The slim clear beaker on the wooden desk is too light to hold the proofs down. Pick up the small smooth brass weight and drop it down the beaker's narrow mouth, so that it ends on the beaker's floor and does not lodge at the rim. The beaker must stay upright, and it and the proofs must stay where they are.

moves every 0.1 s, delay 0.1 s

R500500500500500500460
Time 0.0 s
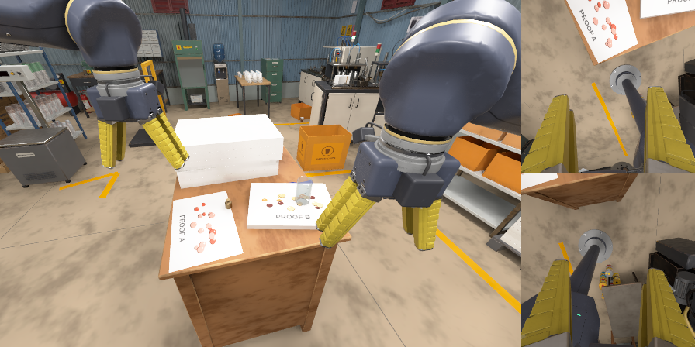C533 R544565304500600500600500495110e627530305 L445555344500600500600500495110e373488298

R497502505501499500460
R492505511502499500460
R486509519503498501500
R481513526505496501500
R477516533507495502460
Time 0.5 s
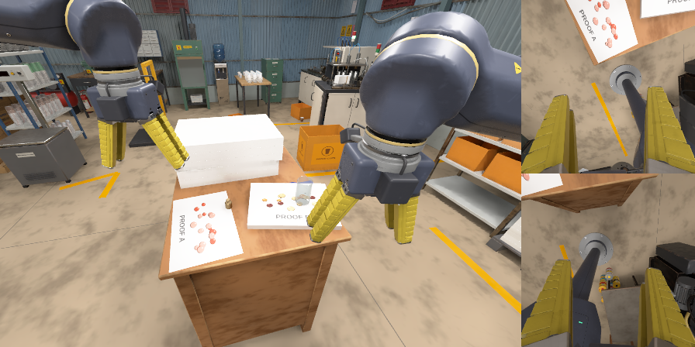C533 R539569312499600504600501499095e623531308 L445555344500600500600500495110e373488298

R472518539508495502465
R470520542509495502500e477512517
R469521543509495502500e477515517
R470522543509494502500e478515516
R470522543509494502500e478515514
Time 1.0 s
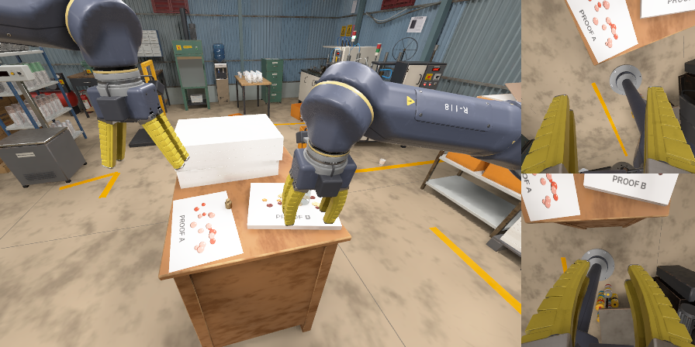C533 R525578332496599516600503508061e613535315 L445555344500600500600500495110e373488298

R469522543510494503500e478517514
R469522543510494503500e478518513
R470523543509495502500e477519512
R470523543509495502500e477520511
R470524543509494503500e477522510
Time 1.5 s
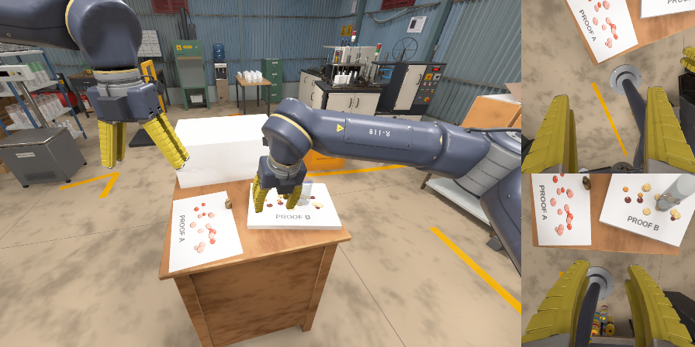C533 R509591355491595530598504518061e600544323 L445555344500600500600500495110e373488298

R471524543510494503500e478524509
R471524543510494502500e477522508
R470525542509494502500e476514507
R471526542509494503500e476515506
R472526542510494503500e476515505
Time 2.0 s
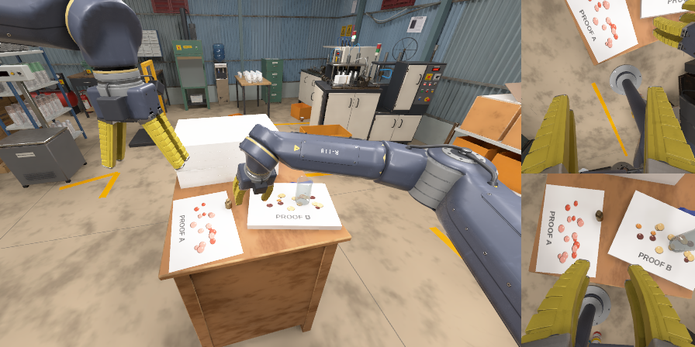C533 R492605381483588544595503531061e584555329 L445555344500600500600500495110e373488298

R473527541510495502500e475516505
R472528540509495502500e473515504
R474528538509494503500e473516503
R477527536508495503500e475521501
R480526531506497502500e473519501
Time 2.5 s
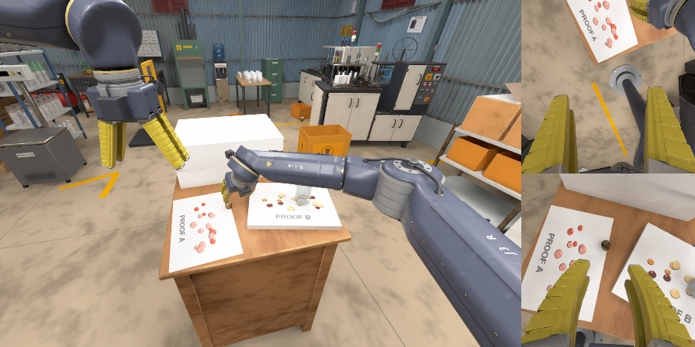C533 R480619400476581554592501540061e572561331 L445555344500600500600500495110e373488298

R483524527e472512500
R487522523
R490519519
R493516515
R494513511
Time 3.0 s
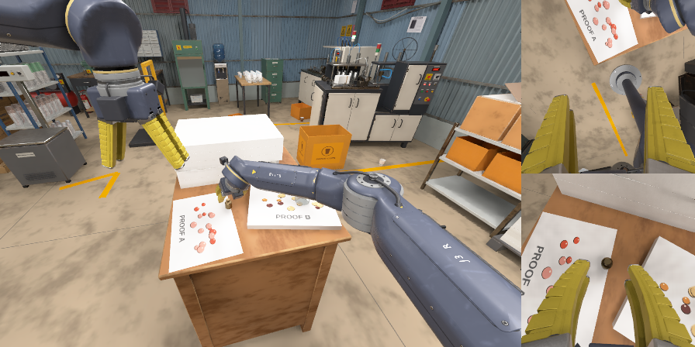C533 R472632414475579556591500541061e556571331 L445555344500600500600500495110e373488297

R497508507
R498504502
hold
hold
R500501501
R499506504
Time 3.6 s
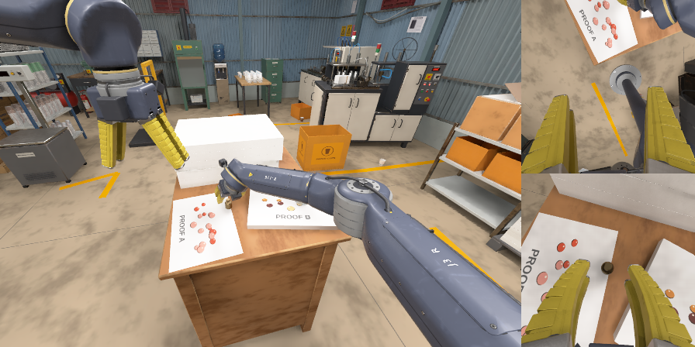C533 R471634415474579556591500541061e554573330 L445555344500600500600500495110e373488298

R497513507
R495518510
R494521511
R495519511
R495516509
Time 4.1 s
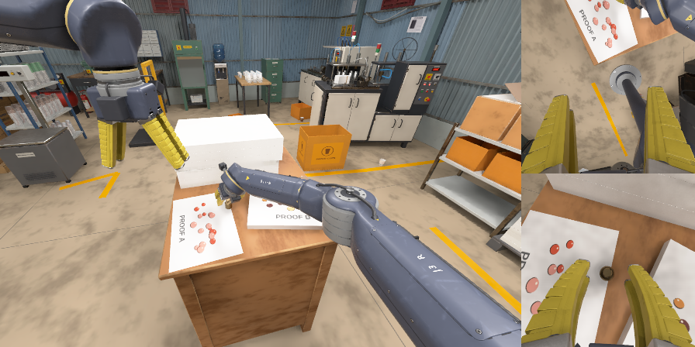C533 R469641420474579556591500541061e547578329 L445555344500600500600500495110e373488298

R496511508
R498508505500500499500
R499504503
R500501501
hold
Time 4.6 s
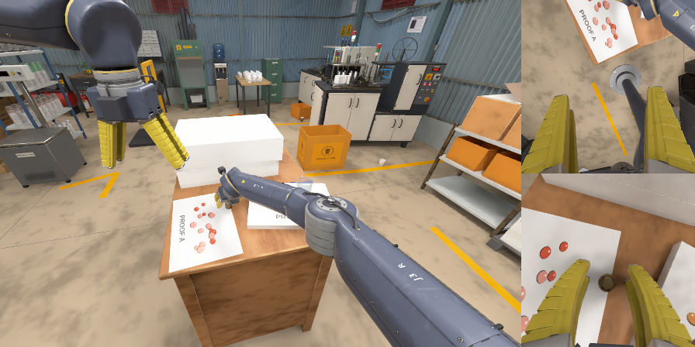C533 R468647423475579556591500541061e539582327 L445555344500600500600500495110e373488298

hold
R500500500500500500460
R500500500500500500460
R500500500500500500460
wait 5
R500500500500500500460
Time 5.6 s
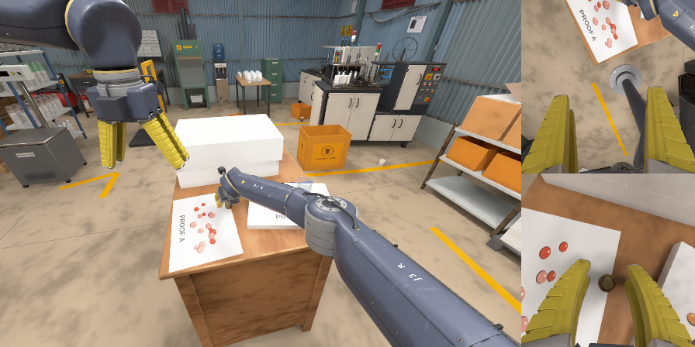C533 R468647423475579556591500541054e539582327 L445555344500600500600500495110e373488298

R500500500500500500460
R500500500500500500464
hold
hold
hold
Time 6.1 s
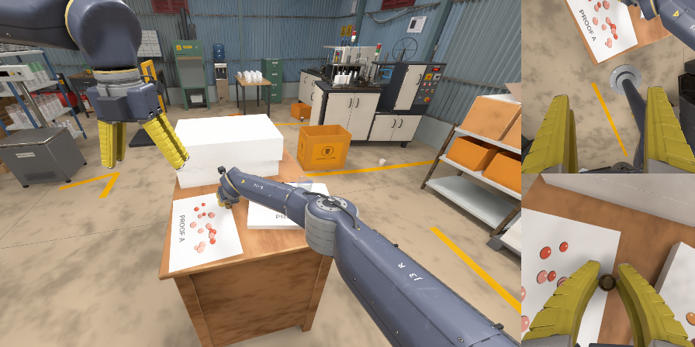C533 R468646423475579556591500541026e539582327 L445555344500600500600500495110e373488298

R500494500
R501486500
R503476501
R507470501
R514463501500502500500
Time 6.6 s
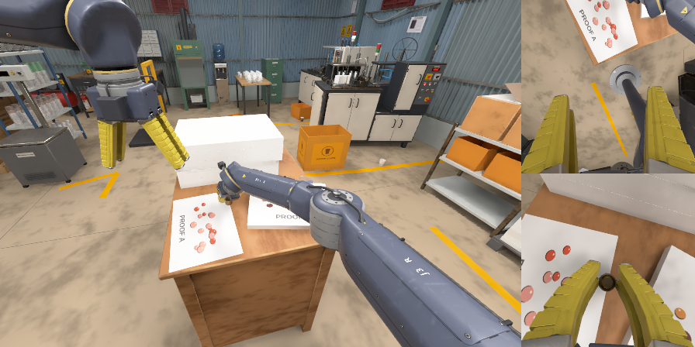C533 R469637423475579556591499541026e543576329 L445555344500600500600500495110e373488297

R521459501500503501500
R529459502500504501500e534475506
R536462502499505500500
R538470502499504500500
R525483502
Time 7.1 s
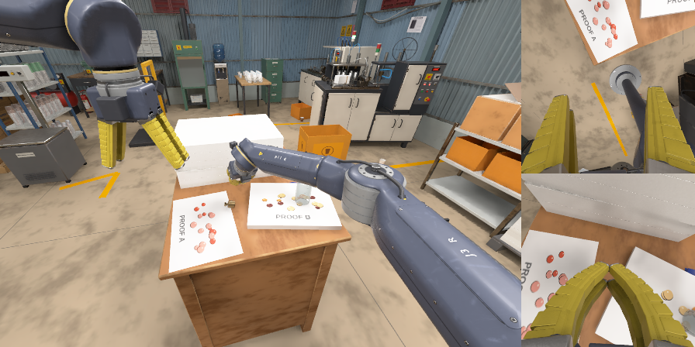C533 R485617424479579558594500534000e561562332 L445555344500600500600500495110e373488298

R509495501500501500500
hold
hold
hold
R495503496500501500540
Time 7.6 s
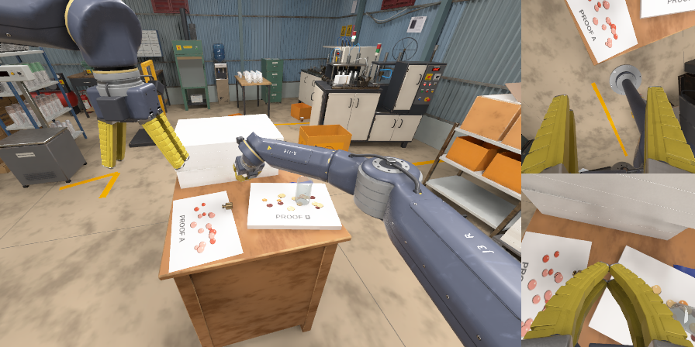C533 R487616424479579558594500533000e563561332 L445555344500600500600500495110e373488298

R489507491501503500540
R484512487501504500540
R482516486502505501540
R480519485502506501540
R479520485502507500540
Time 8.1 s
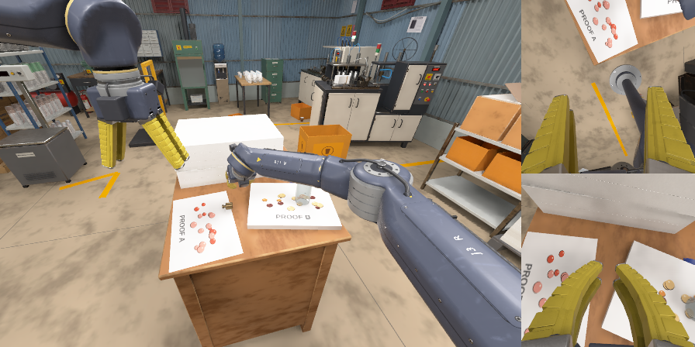C533 R480622418483577561596500527026e560563332 L445555344500600500600500495110e373488298

R480520487501506500537
R483520490501505500500
R488519494501504500500
R489516496501503500500
R493513498
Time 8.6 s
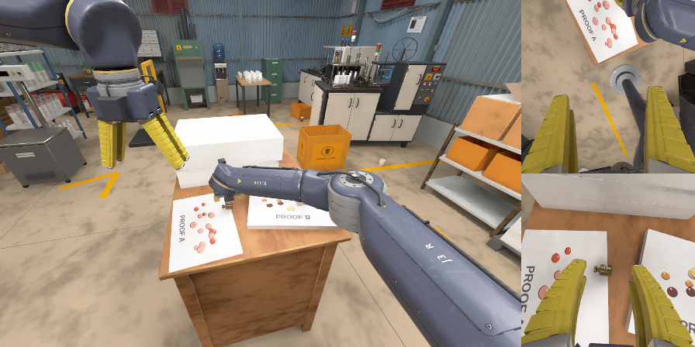C533 R471633413489576564599500517071e549569330 L445555344500600500600500495110e373488298

R494511499
hold
hold
hold
R500500500
R500502501
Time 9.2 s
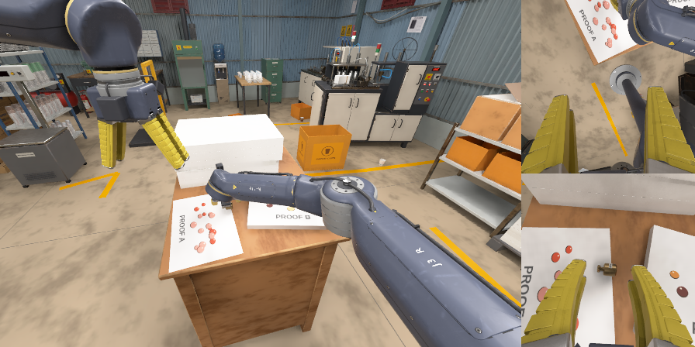C533 R469636413489576565599500517071e547571330 L445555344500600500600500495110e373488298

R499507504
R498513507
R497519511
R498521513
R498520512
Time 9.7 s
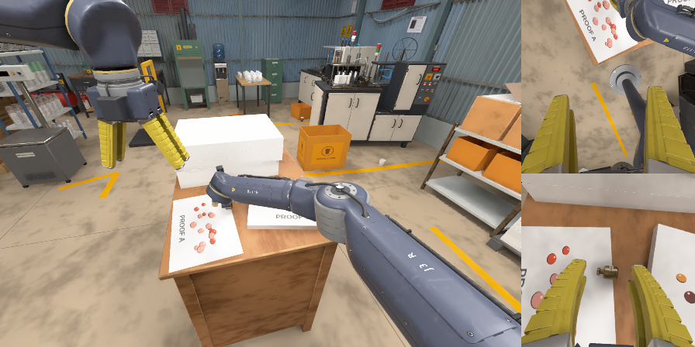C533 R468642417489576564599500517071e541577328 L445555344500600500600500495110e373488298

R498516510
R499512508
R499508506
hold
R499501501
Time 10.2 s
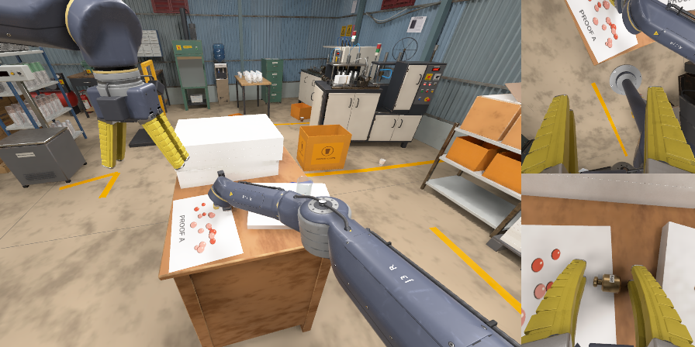C533 R468649421489576564599500517071e535582326 L445555344500600500600500495110e373488298

hold
R500500500
R500500500500500501460
R500500500500500501460
R500500500500500500460
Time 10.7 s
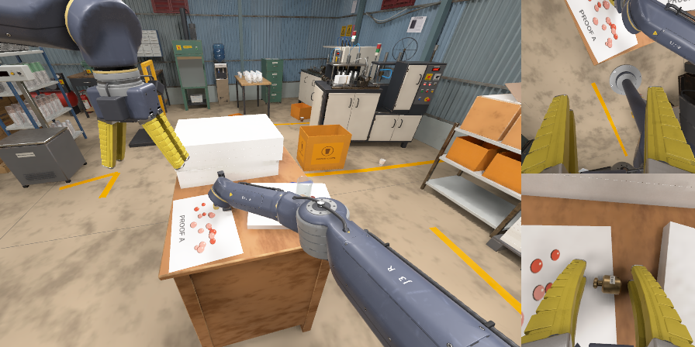C533 R468649421489576565599500517071e535582326 L445555344500600500600500495110e373488298

hold
R500500500500500500460
R500500500500500500460
R500500500500500500460
R500500500500500500490
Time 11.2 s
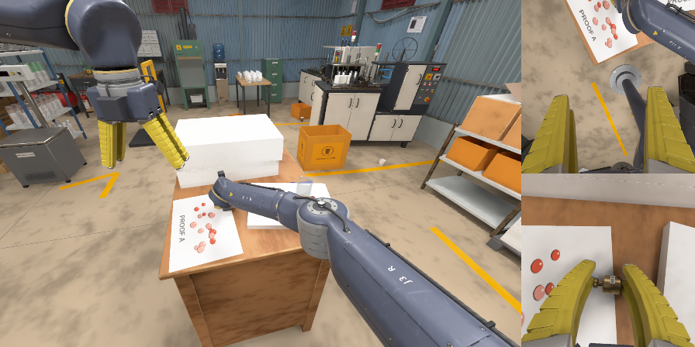C533 R468649421489576565599500517042e535582326 L445555344500600500600500495110e373488298

R500501500500500500490
R500501500500500500490
R500501500500500500490
hold
hold
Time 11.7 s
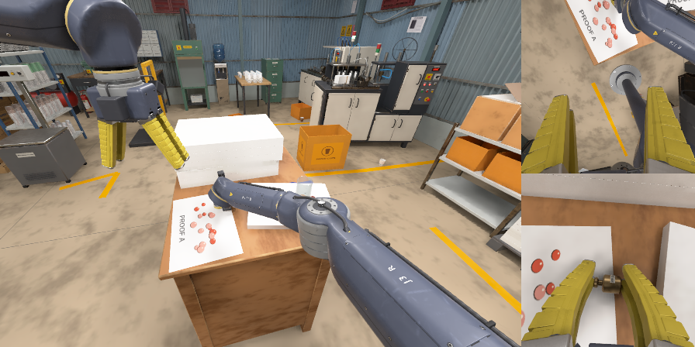C533 R468649421489576565599500517041e535582326 L445555344500600500600500495110e373488298

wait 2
R501494501
R501486501e506494503
R504476501e512487505
R507469500e516481507
R515462501500501500500
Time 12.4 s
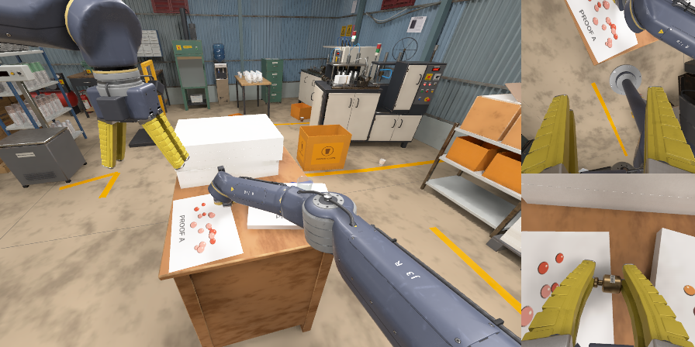C533 R469640422489575565599500517041e540577328 L445555344500600500600500495110e373488297

R521459501
R529459503500501500500
R536461504500502500500
R541466504
R545470504499501500500
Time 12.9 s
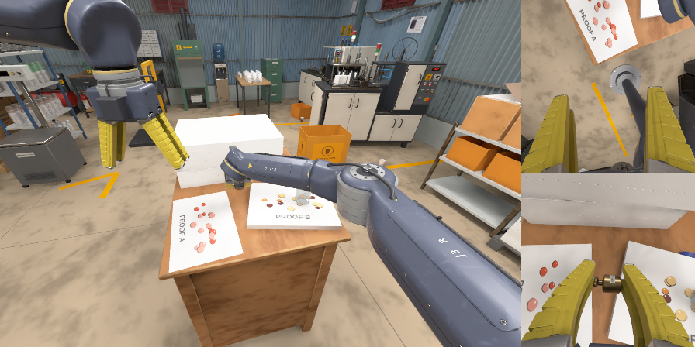C533 R486620422491575566599500514041e559562332 L445555344500600500600500495110e373488298

R547474505499502500500e542484499
R549477505
R551482504500502500500
R551485505
R551488505500501500500
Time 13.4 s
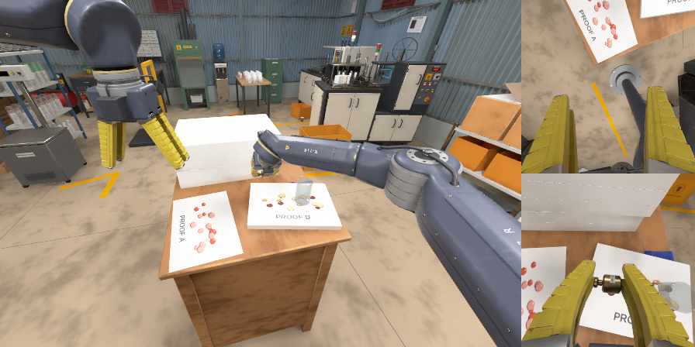C533 R509609424492575566599500511041e577555330 L445555344500600500600500495110e373488297

R550492504500501500500
R547495504500502500500
R543497504
R538499503e525503492
R534502502499501500500
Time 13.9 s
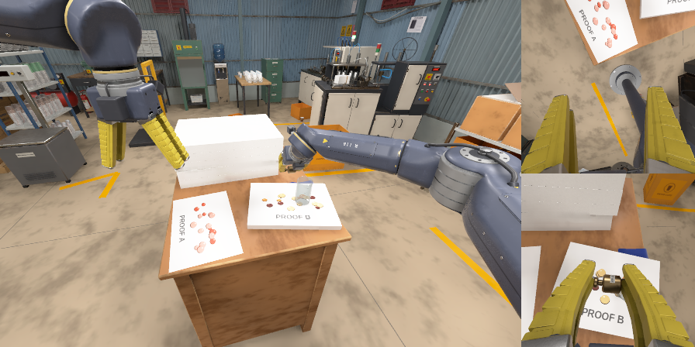C533 R536606426494575566600500509041e599553325 L445555344500600500600500495110e373488297

R528504502
R523504502
R518504502
R514504501
R507503500
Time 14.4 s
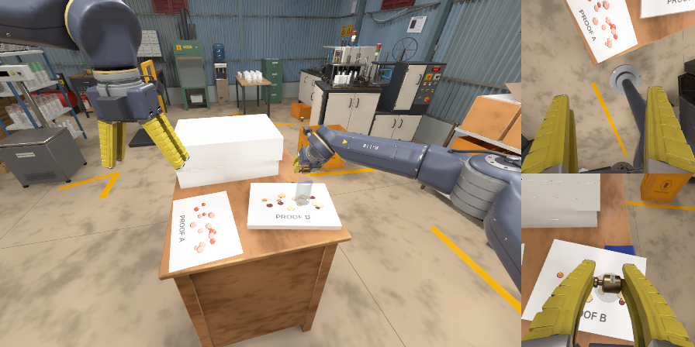C533 R547608427494576565600500509041e605554322 L445555344500600500600500495110e373488297

hold
R500500500
hold
R500500500
R499504498
R499510497
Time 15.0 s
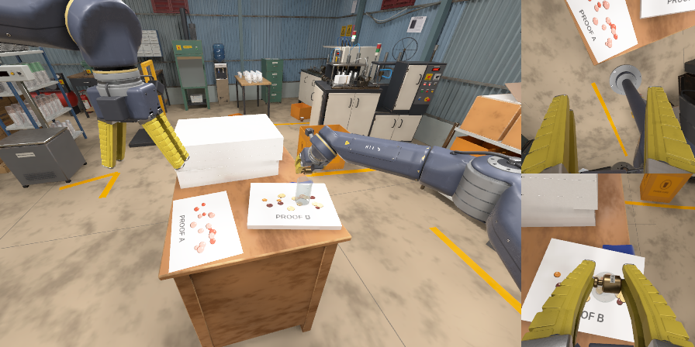C533 R548610427494576565600500508041e606555322 L445555344500600500600500495110e373488297

R499513497
R499513497
R500512498
R500510499
R500508500
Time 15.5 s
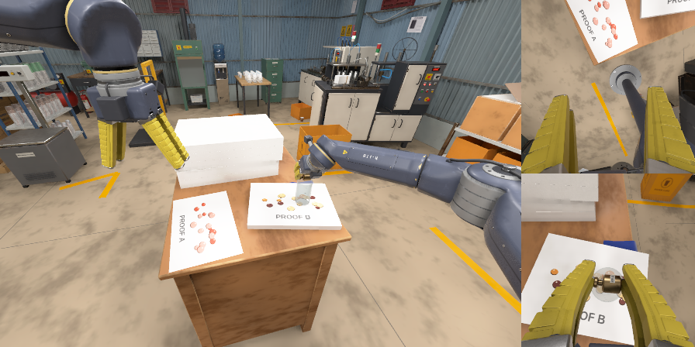C533 R548616426494576565600500508041e606559321 L445555344500600500600500495110e373488297

R500505500
hold
hold
R500503500500500500514
R500503500500500500512
hold
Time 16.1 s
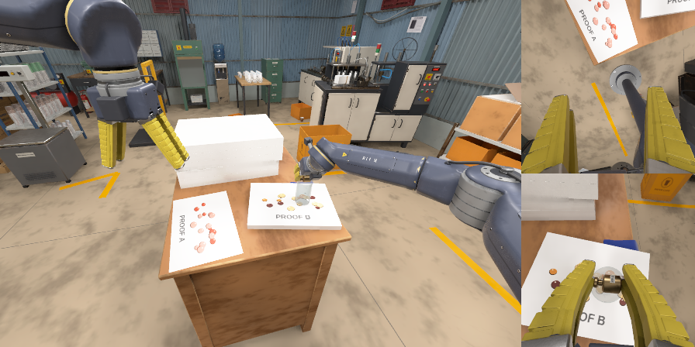C533 R548617426494575566600500508042e606560321 L445555344500600500600500495110e373488298

hold
R500503500
hold
R500498500
R500490499
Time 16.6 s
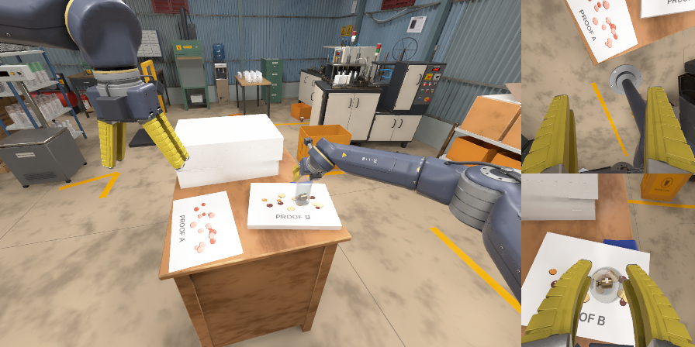C533 R548617426494575566600500508054e606560321 L445555344500600500600500495110e373488298

R500478497
R501468493
R501465488e510479494
R502466483
R502470481
